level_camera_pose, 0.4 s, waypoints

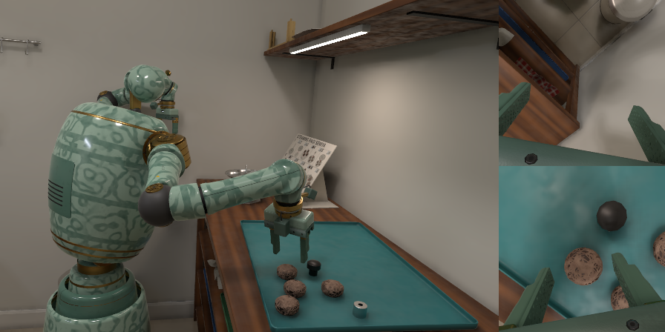R 126 381 852, 14 97 22, 84 0 -55, 66. L -363 209 1661, 0 100 0, -73 0 69, 110. Base. Camera 450, 1 19 98, 100 -6 0
R531595463514597522584500445066 L409552665500600500427500569110 B500500500

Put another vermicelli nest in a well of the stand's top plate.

R531605463513597521584500445066
